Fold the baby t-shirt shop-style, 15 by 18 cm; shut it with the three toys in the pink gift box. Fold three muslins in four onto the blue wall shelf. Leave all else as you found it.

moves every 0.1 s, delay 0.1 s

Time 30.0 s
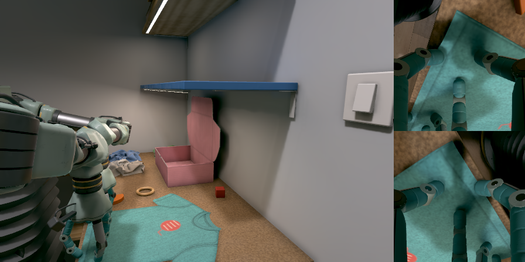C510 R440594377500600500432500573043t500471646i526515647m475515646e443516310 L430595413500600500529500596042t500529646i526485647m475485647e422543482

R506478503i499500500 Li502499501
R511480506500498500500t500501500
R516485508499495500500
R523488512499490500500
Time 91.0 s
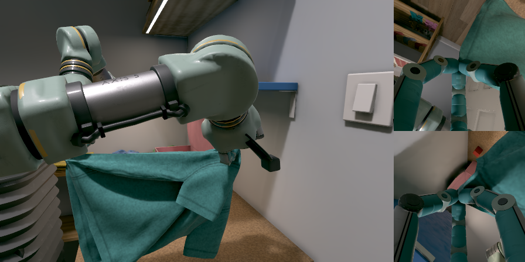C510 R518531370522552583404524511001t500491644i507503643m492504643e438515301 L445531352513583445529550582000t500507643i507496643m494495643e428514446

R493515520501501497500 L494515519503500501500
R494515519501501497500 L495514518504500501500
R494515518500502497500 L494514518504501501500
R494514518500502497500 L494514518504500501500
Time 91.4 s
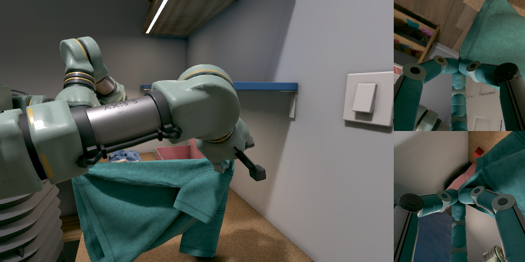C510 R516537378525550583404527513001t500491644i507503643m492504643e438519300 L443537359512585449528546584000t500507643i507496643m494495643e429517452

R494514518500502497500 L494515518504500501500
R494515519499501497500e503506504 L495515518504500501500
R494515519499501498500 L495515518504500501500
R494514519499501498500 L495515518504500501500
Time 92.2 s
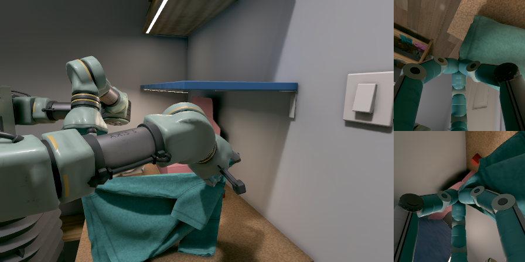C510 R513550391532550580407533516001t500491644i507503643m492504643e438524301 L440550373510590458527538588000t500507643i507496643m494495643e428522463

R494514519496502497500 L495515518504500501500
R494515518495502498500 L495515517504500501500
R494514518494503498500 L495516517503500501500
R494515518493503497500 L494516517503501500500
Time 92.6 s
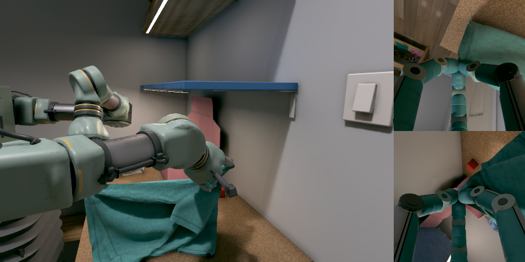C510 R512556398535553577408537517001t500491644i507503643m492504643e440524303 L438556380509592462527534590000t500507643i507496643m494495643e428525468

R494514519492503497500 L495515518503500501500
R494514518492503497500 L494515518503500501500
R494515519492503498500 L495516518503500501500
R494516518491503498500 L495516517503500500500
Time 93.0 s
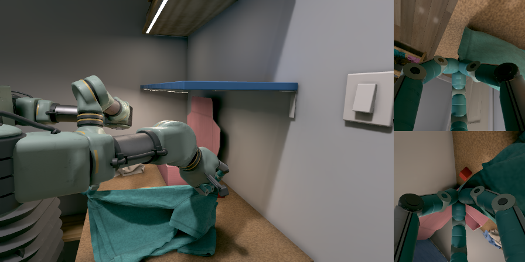C510 R510563404540559570410541516001t500491644i507503643m492504643e443522308 L437562386508594466527531591000t500507643i507496643m494495643e427528473

R494515519491504498500 L495515517503500500500
R494515519491504497500 L494515517503500501500
R494515519491504497500 L494515517503500501500
R494515518491503498500e510496527 L495515517503500501500
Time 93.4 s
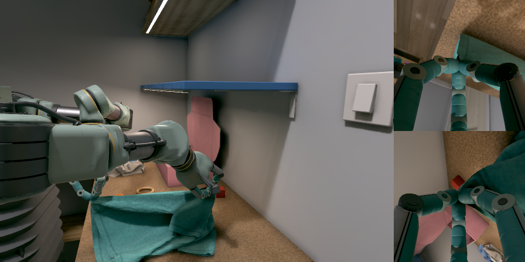C510 R509569411545565561412545515001t500491644i507503643m492504643e446520315 L435569393507595470527527592000t500507643i507496643m494495643e426531478

R494514518491503498500 L495516518503500501500
R494514519491503499500 L495515518503500501500
R494515519490503500500 L494516518503500500500
R494515519489503501500 L495516518503500500500e494512512
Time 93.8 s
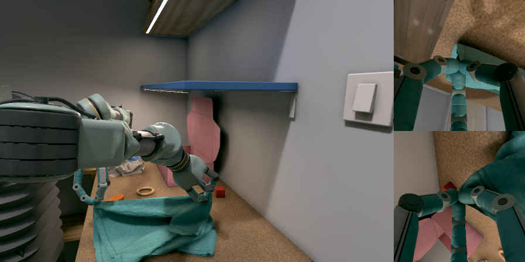C510 R507576417548571551414549513001t500491644i507503643m492504643e449518325 L434575399506596473526524593000t500507643i507496643m494495643e424534483

R495515519488502502500 L494516518503500500500
R494516520488502503500 L494516518503500501500
R495515520487503504500 L494515518
R495514519487503505500 L495515518502500501500
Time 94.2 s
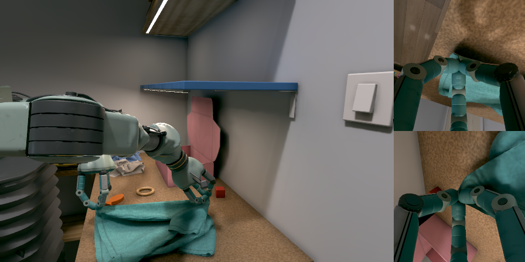C510 R506582424548579539413548509001t500491644i507503643m492503643e452517338 L432582406505597477526521594000t500507643i507496643m494495643e421538488

R495512519488502505500 L495513518502500500500
R495511518489502504500 L495512517502500500500
R495510518489502504500 L495511516502500500500
R495509518489502505500 L495510516502500501500
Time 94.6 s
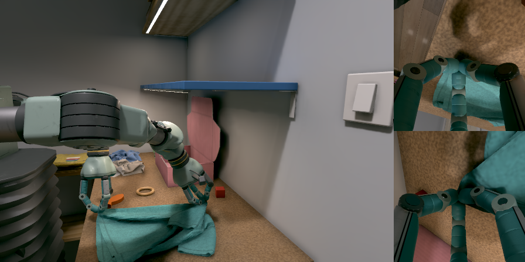C510 R504588431543587524410544504001t500491644i507503643m492503643e453516355 L430588413505598480526518595000t500507643i507496643m494495643e418540494

R495508518489502505500 L495509516
R495508517489502505500t500518489 L495508516502500500500
R496506515490502505500 L496507515
R496504513491501505500 L496505512
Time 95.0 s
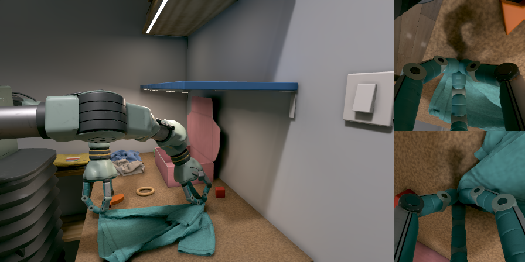C510 R502593438537593508407537500001t500491644i508503643m492503643e450517375 L429592420504598482526516595000t500507643i507496643m494495643e415542500

R497502509494501503500 L497503508501500501500
R497501506496500502500m523488483 L498501505
hold
Ri477489483 L499499500
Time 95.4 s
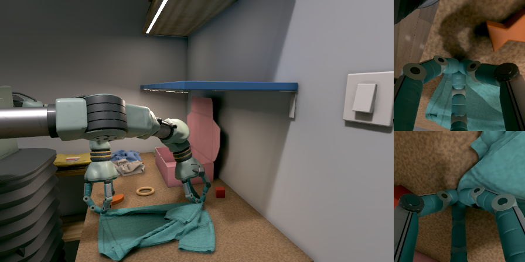C510 R502594442533594500406533498001t500491644i508503643m492503643e447518383 L428594424504598483526516595000t500507643i507496643m494495643e414543502

hold
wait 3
R500499497
hold
hold
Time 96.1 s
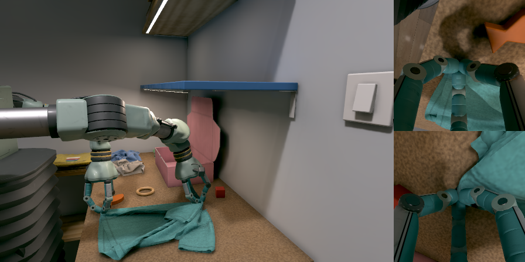C510 R502594442533594500406533498001t500491644i508503643m492503643e447519383 L428594424504598483526515595000t500507643i507496643m494495643e413542502

hold
L499499499
hold
Rt500517489i478489484m522489484 Lt500485491m521513484
R500499499t500516490i479490485m521489485
Rt500513492i482492488m518491488 L498499499t500488493i482510488m517511488
Rt500510495i487494492m513494492 Lt500491495i486507491m513509491
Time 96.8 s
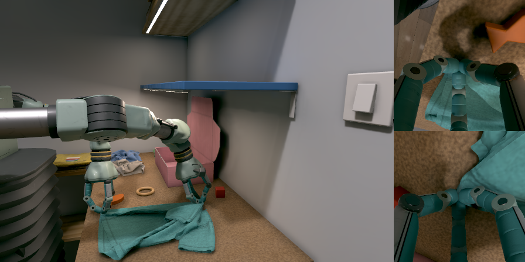C510 R502594441533594500406533498001t500491644i508503643m492503643e447519383 L428594424504598483526515595000t500507643i507496643m494495643e414542502

R499498499t500508496i488495494m512494494 Lt500492496i488506492m512507492
Rt500504498i493498497m507497497 L499498499t500497498i493503496m506504496
Rt500498500i501503501m499502501 Lt500504502i502498501m498499501
Rt500494501i506505502m495505502 L499498499t500508503i506495503m493497503
Rt500494502i506506503m494505503 Lt500508503i507495503m493496503
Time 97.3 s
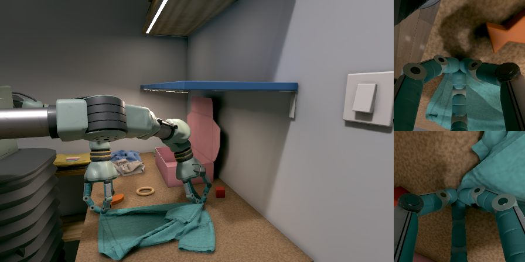C510 R502594441533594500406533498004t500489645i508504644m491504645e447519383 L428594424504598483526515595003t500510644i508496644m492495644e414542502

Ri507505503 Lm494497502
Rt500496501i509506503m495503501 Lt500504500i505497501m495497501
R499499499i509507503 Lt500503500
Ri509507503m498501500 L499498499i502499500m498499500
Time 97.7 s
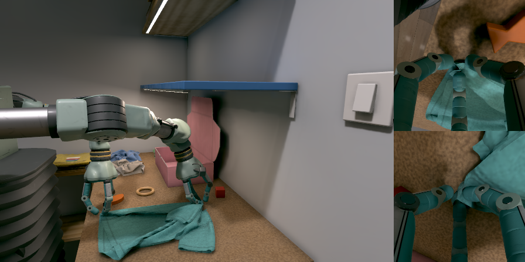C510 R502594442533594500406533498017t500482647i513507646m485509647e447519383 L428594424504598483526515595019t500517647i515491647m485491647e414542502

R499499498
Rt500497500i510507502m497501500 Lt500503500i502499500m498498500
Ri510507502
R498499498i509507502 L499498499i502499500m498499500
hold
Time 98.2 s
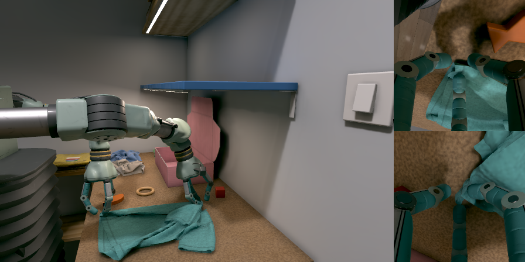C510 R503593442533594500406533498025t500479647i518510646m483510647e447519383 L428593423504598483526515595025t500521647i517490647m483490647e414542502

R499499498t500497500i509507502m497502500 Lt500503500i503498500m497499500
R499497497501500500500 L500495499501500500500
R499493495503500499500t500495500i510507501m495503500 L501490498502500500500t500505500i505497500m495497500
R499485490506500498500 L502480497505500501500
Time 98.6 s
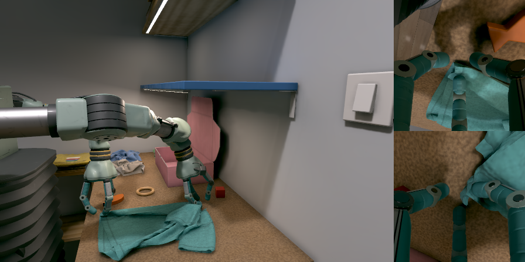C510 R503593442533594500406533498033t500477647i523514647m480511647e447518383 L428593424504599483526515595030t500524647i520488647m480489647e414542502

R499478485508499497500t500495500i508505501m496503500 L502474495506500501500t500505500i505498500m495497500
R499476482509499496500i501501500m497502500 L502472494506500501500i503498500
R499479480508499497500t500495500i498498499m496502500 L500474493505499501500t500505500i504498500m496498500
R499481478508500498500i496497499 L500476493504499501500t500503500i503498500m497498500
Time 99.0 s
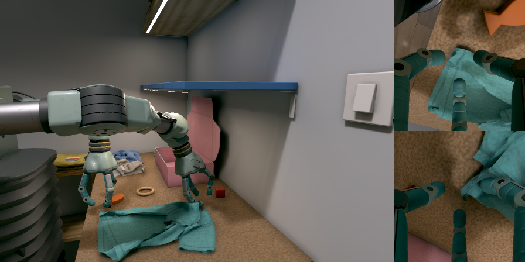C510 R503587437536593509407536500047t500471647i532519648m476514647e451513371 L429585422502599490526509596041t500529647i525486647m475486647e418534497

R499482476507500498500t500496500i499499499m496502500 L501477493503498501500t500504500i504498500m496498500
R500483474507500498500m497502500 L501478493503497501500t500503500i503498500m497498500
R500483472507501498500t500496500i503501500m496503500e501492462 L501478493503496501500t500505500i504497500m496498500
R500484469508501499500 L500479492503496501500i503498500m497498500
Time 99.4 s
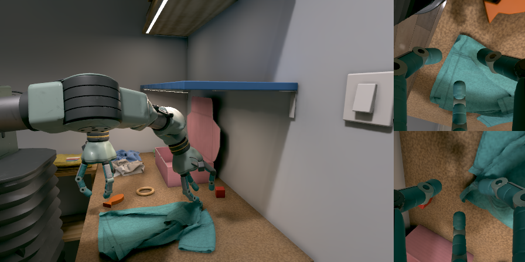C510 R503580429539590518408539504051t500467647i529517647m472516647e452509355 L429576420501600495523505597050t500533647i529484647m471484647e421526492

R499485466508501499500t500495500i504502500m496502500 L500480491502495501500t500504500i504498500m496498500
R499487463507502499500 L500481491502495500500m497498500
R500487461507502499500t500496500i504502500m496502500 L500481491502494500500t500504500i504498500m496498500
R500488459507503500500 L500482490502493500500
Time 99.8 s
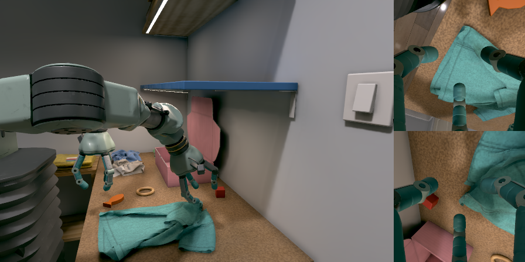C510 R503575416541587526409540509060t500462647i533519647m468519647e451506338 L429569417500600498517502599060t500538647i533481647m467481647e423520487

R500489459507503501500t500497500i503502500m496502500 L500483490501493500500t500504500i503498500m497498500
R500491460506503501500 L500485490501493500500
R500493465505502501500t500498500i502501500 L499488492500494500500i502499500m498499500
R500495475504501501500 L498492494500496500500
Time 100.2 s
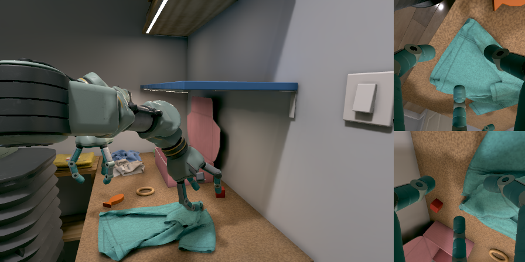C510 R504571401542585532409539517067t500459647i536521647m464521647e447507320 L430563413500600500508500600067t500542647i536479647m464479647e425515482

R499496485 L499495497500497500500
R499498494501501500500
L499498501
hold
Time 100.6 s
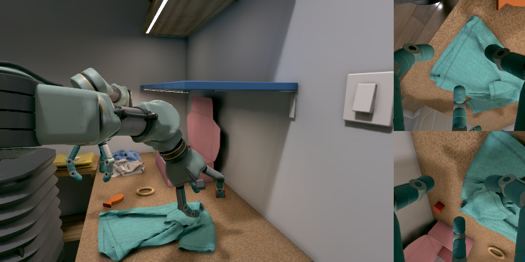C510 R504570393542584535409537519069t500458647i537521647m463521647e444509312 L430561411500600500503500600069t500543647i537479647m463479647e425514480

hold
R498498500
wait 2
L498499502
hold
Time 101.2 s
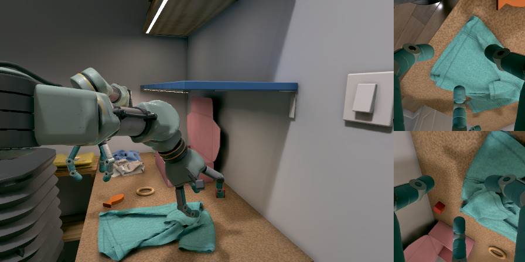C510 R504570393542584535409537520069t500458647i537521647m463521647e444509312 L430561411500600500503500600069t500543647i537479647m463479647e425514480

hold
hold
hold
B501494500
B503482500
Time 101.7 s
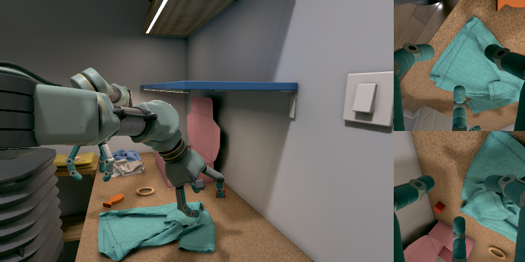C510 R504570393542584535409537520069t500458647i537521647m463521647e444509312 L430561411500600500503500600069t500543647i537479647m463479647e425514480

B506467501
B508457501
B508454500
B507459500
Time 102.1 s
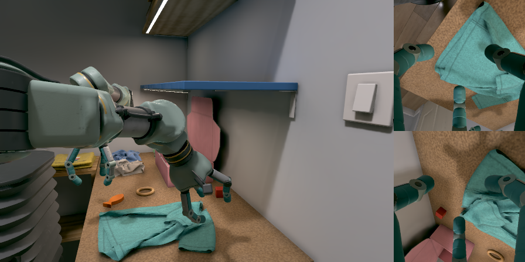C510 R508569383542584535409538519069t500458647i537521647m463521647e449509301 L434561401500600500503500600069t500543647i537479647m463479647e430514468

R497497503 B506471500
B503487500
hold
hold
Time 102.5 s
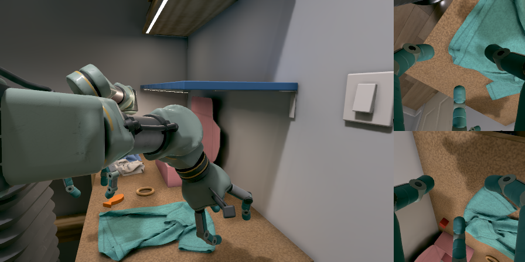C510 R515570368542584536409537520069t500458647i537521647m463521647e455508289 L441561387500600501503499600069t500543647i537479647m463479647e435514457

hold
hold
hold
hold
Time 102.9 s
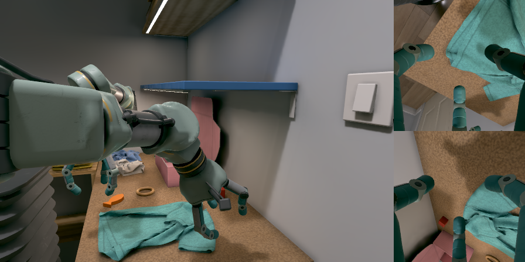C510 R514570371542584535409537519069t500458647i537521647m463521647e454509289 L439561389500600500503500600069t500543647i537479647m463479647e435514457

hold
hold
hold
hold
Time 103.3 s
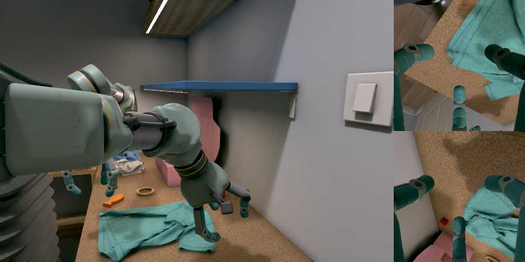C510 R514570370542584535409537520069t500458647i537521647m463521647e454509289 L440561388500600500503500600069t500543647i537479647m463479647e435514457

hold
R498499501 L499500500
R497500503499501501500t500501500i499500500m501499500 L500502500500501500500i499500500m501500500
R495502506497502503500t500505499i495497499m506497499 L501506498500502500500t500495499i494503499m506503499
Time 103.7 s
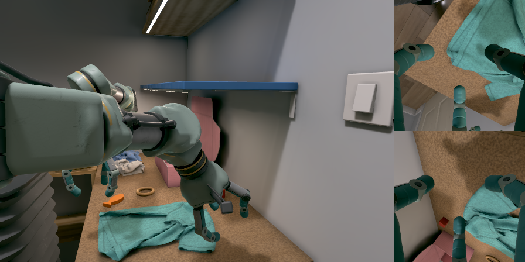C510 R514570370542584535409537520069t500458647i537521647m463521647e454509289 L440561388500600500503500600069t500543647i537479647m463479647e435514457

R494504508496503504500t500504500i497498500m503498500 L501509496500503500500t500497500i497502500m503502500
R493506510495503505500t500505499i495497499m505497499 L502512495500503500500t500499500i499501500m501501500
R492506510495503506500t500509498i489494498m511494497 L503514495500503500500t500493499i491505498m509505498
R492506511495503506500t500502500i498499500m502499500 L503514494500504500500t500497500i497502500m503501500
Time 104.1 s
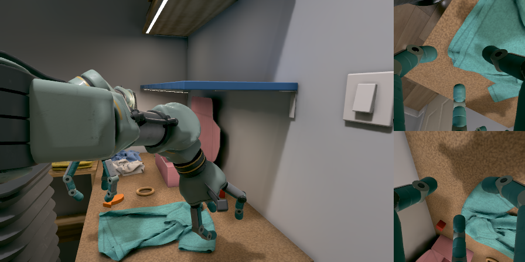C510 R512572373538588529408533521058t500463646i532519646m468518646e457507296 L441565387500600500507500600062t500540646i534481647m466481646e436517455

R492506511494504506500t500506499i494496499m507496499 L503514494500504500500t500496500i496502500m504502500
R492507511494504506500t500500501i500500501m500500501 L502513494499504499500t500497501i498501501m502501501
R491506511494504506500t500501501i500500501m500500501 L503513495499503499500t500496501i497502501m503502501
R491507511494504506500t500501500i498499500m502499500 L503513495500503500500t500496500i496502500m504502500
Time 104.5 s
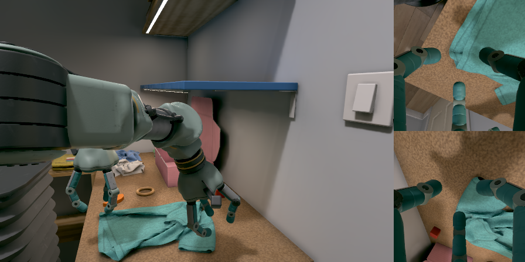C510 R510575376533592522407528523046t500468646i527515645m474515645e458506302 L442570384500600500512500599052t500535646i529483646m471483646e436519453

R492506511494504505500t500502501i499499501m500500501 L503514495500504500500t500495500i496503500m504503500
R492507511494504505500t500504499i495497499m505497499 L502514494500504500500t500494500i496502500m504503500
R492507511494504505500t500502501i499499501m501499501 L502514494500504500500t500495500i496503500m504503500
R492506510495504505500t500504499i496498499m505497499 L503513495500503500500i498501500m502501500
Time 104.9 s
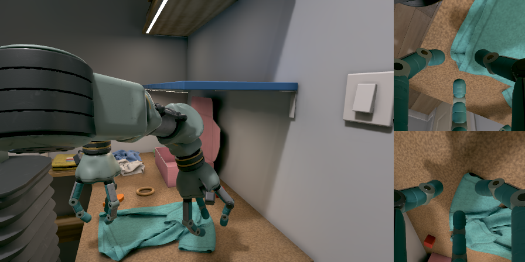C510 R507578380527595513406523526044t500470646i526515646m474515646e460505310 L444576382500600500516500599041t500529647i524486647m476486647e437523451

R493505509495503504500t500508498i491495497m509495497 L503511496500503499500t500493498i491505497m508505497
R494503507496502503500t500501500i498499500m501499500 L502508497t500497500i498501500m503501500
R495502505497501502500i502502501m497502501 L500505497499502500500t500495498i493504497m507504497
R497500502499501501500i505503502 Lt500501501i502499501m498499501
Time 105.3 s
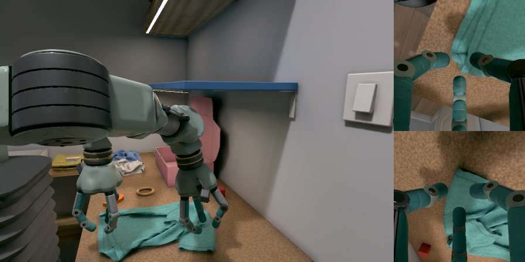C510 R504581383521598506406519529029t500476645i519511645m481511645e462505318 L445581380500600500520500598027t500522646i518490645m481490645e437525449

Rm497502501 L499499500500500500500m498499501
Li503498502
Lm499499501
hold
